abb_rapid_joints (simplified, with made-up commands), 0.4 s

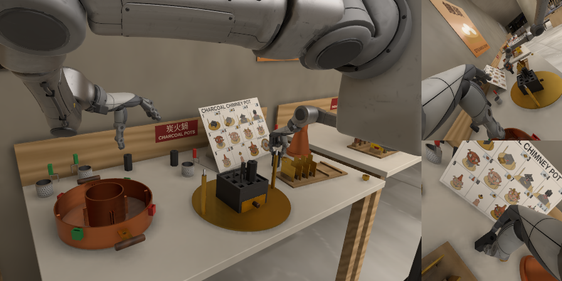R joints 18 30 -3 74 -142 56 167, 656 -336 67, -1 -1 -100, 98 19 -1, 14, tips 15 28 134, 16 70 135, 7 47 75, -11 44 66. L joints 49 90 -84 97 -1 45 62, 543 361 320, 14 -40 -90, -30 85 -43, 104, tips 8 15 130, 25 -117 132, 7 -118 133, -11 -118 129. Torso joints 859. Base. Camera -199 653 577, 76 -55 -34, -57 -82 3
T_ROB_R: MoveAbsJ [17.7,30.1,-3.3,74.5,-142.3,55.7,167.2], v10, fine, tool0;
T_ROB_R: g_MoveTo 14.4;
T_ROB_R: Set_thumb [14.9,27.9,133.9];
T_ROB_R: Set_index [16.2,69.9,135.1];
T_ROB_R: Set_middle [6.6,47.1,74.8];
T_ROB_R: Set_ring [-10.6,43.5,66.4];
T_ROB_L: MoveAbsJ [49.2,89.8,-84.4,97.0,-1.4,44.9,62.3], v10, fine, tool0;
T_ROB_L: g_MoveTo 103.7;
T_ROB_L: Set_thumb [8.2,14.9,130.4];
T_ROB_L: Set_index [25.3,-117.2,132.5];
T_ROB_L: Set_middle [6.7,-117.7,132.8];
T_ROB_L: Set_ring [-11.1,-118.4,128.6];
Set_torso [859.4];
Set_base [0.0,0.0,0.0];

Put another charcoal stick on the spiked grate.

T_ROB_R: MoveAbsJ [19.5,34.6,-4.0,81.7,-133.1,64.5,160.3], v200, fine, tool0;
T_ROB_R: g_MoveTo 0.3;
T_ROB_R: Set_thumb [16.8,53.7,125.9];
T_ROB_R: Set_index [20.3,46.4,126.2];
T_ROB_R: Set_middle [6.7,47.0,70.7];
T_ROB_R: Set_ring [-10.6,44.7,61.7];
T_ROB_L: Set_thumb [7.9,14.9,130.4];
T_ROB_L: Set_index [25.2,-116.5,132.7];
Set_base [-0.1,0.0,0.0];
